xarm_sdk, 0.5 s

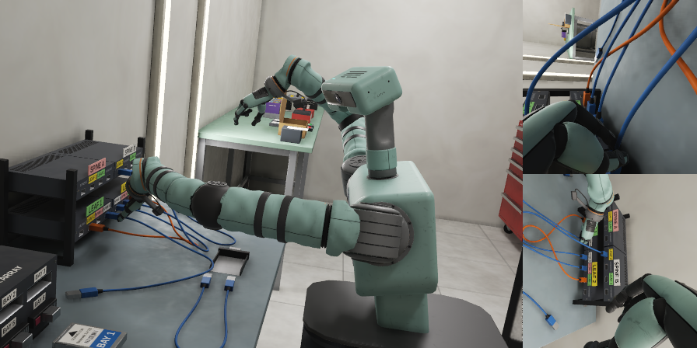R 438 -354 314, 28 -41 -87, 83 56 0, 26, tips 13 12 104, 13 66 105, 5 36 62. L 693 -112 66, 58 -1 -81, 2 100 -1, 0, tips 14 -30 105, 14 -46 105, 5 -37 56. Base. Camera 204 1256 561, 10 -97 -23, -98 -13 11
right.set_servo_cartesian([437.8, -353.7, 314.1, 180.0, 30.0, 124.3])
right.set_gripper_position(276)
right.move_thumb(12.9, 12.3, 104.2)
right.move_index(12.6, 65.8, 104.9)
right.move_middle(5.5, 36.3, 62.2)
left.set_servo_cartesian([693.0, -111.7, 66.4, -179.6, 35.7, 179.3])
left.set_gripper_position(0)
left.move_thumb(13.9, -30.2, 104.6)
left.move_index(14.3, -45.5, 104.9)
left.move_middle(5.2, -36.8, 56.0)
base.move(0.0, 0.0, 0.0)

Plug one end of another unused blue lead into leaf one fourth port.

right.set_servo_cartesian([440.6, -353.1, 313.2, 180.1, 30.0, 124.4])
right.move_thumb(13.0, 12.3, 104.5)
right.move_index(12.8, 65.9, 104.8)
right.move_middle(5.5, 36.3, 62.0)
left.set_servo_cartesian([690.8, -110.1, 65.9, -179.7, 36.1, 179.7])
left.move_thumb(12.9, -33.0, 103.6)
left.move_index(14.3, -43.5, 104.9)
left.move_middle(5.2, -36.8, 57.9)
base.move(0.1, 0.0, 0.0)
